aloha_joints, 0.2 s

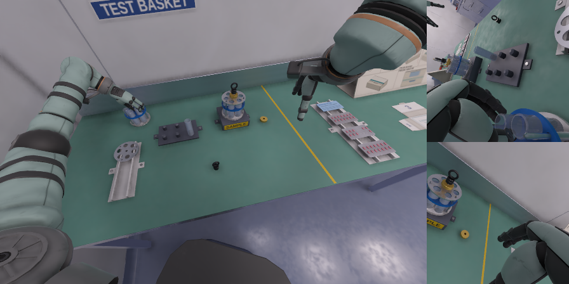R joints 134 63 -99 115 -121 82 -121, 527 -99 230, 0 0 -100, 100 0 0, 81, tips 13 -10 103, 18 89 104, 3 90 105. L joints 58 66 -13 48 139 -119 -65, 581 485 80, 28 0 -96, 0 100 0, 20, tips 13 -23 105, 17 -55 105, 3 -55 105. Torso joints 161. Base. Camera 197 23 465, 57 19 -80, 24 -97 -6
[1.011, 1.153, -0.225, 0.840, 2.434, -2.080, -1.134, 0.25, 0.013, -0.023, 0.105, 0.017, -0.055, 0.105, 0.003, -0.055, 0.105, 2.338, 1.104, -1.728, 2.006, -2.109, 1.426, -2.103, 1.00, 0.013, -0.010, 0.103, 0.018, 0.089, 0.104, 0.003, 0.090, 0.105, 0.161, 0.000, 0.000, 0.000]

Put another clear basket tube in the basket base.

[1.011, 1.153, -0.225, 0.840, 2.434, -2.080, -1.135, 0.27, 0.013, -0.022, 0.105, 0.017, -0.057, 0.105, 0.003, -0.057, 0.105, 2.338, 1.104, -1.727, 2.006, -2.109, 1.426, -2.103, 1.00, 0.013, -0.010, 0.103, 0.018, 0.089, 0.104, 0.003, 0.090, 0.105, 0.161, 0.000, 0.000, 0.000]
